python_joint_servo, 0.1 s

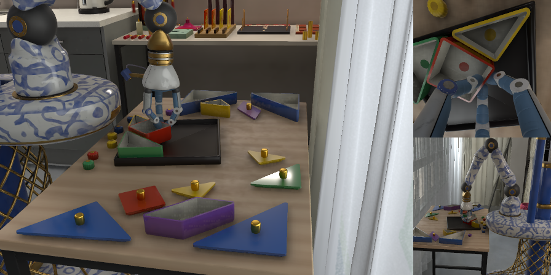R joints 4 23 7 135 -15 26 -40, 365 -5 44, -6 -7 -100, 56 82 -9, 6, tips 0 -7 146, 11 7 147, -11 7 147. Torso joints 487. Base. Camera 679 -902 409, -20 90 -40, 98 20 -3
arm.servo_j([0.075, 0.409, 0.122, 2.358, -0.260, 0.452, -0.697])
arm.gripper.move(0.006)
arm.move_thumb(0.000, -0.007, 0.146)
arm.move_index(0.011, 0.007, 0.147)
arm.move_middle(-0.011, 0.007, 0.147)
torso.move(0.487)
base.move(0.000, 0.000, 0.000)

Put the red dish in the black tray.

arm.servo_j([0.064, 0.426, 0.110, 2.365, -0.272, 0.425, -0.682])
arm.gripper.move(0.000)
arm.move_thumb(0.000, 0.010, 0.136)
arm.move_index(0.003, -0.006, 0.140)
arm.move_middle(-0.003, -0.006, 0.140)
